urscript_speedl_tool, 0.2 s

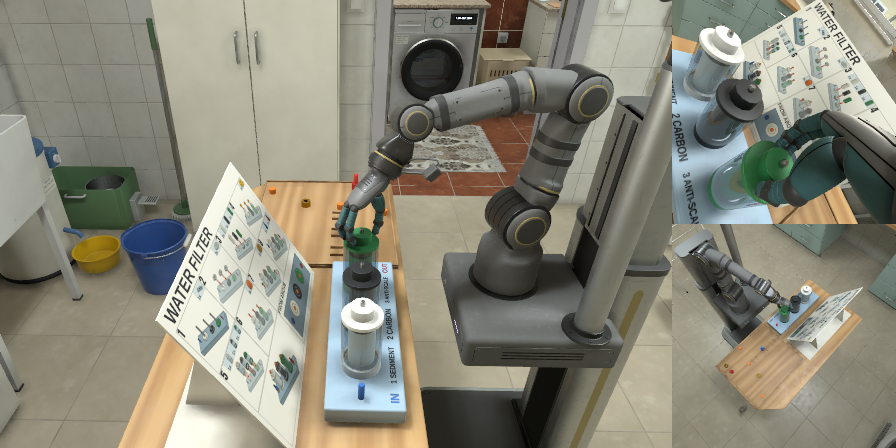R 49 518 764, 2 100 0, -86 2 -50, 40, tips 13 13 105, 20 65 105, 6 66 105. Base. Camera 684, 0 55 84, 100 0 0

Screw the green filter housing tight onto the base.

speedl(in_tool([-0.001, 0.002, 0.000, -0.03, -0.02, -1.91]), a=5)
rq_move(131)
set_thumb([0.000, 0.000, 0.000])
set_index([0.000, 0.000, 0.000])
set_middle([0.000, 0.000, 0.000])
set_base([0.000, 0.000, 0.00])
